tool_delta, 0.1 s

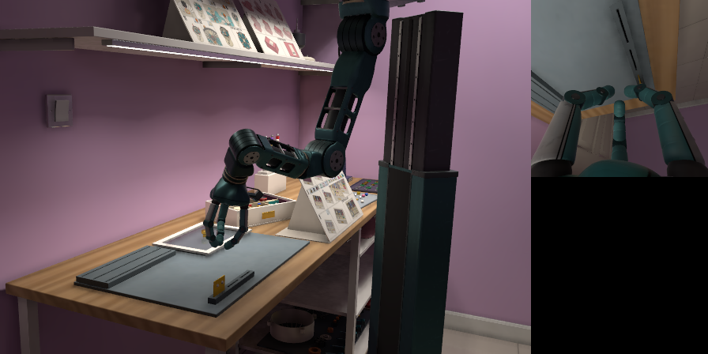R -98 367 1186, -17 97 -14, 24 -9 -97, 18, tips 0 -17 152, 15 9 153, -15 9 152. Base. Camera 489, 0 17 98, 100 -2 0

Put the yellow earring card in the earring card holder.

R489546510497504502500i500500500m500500500 B500500500
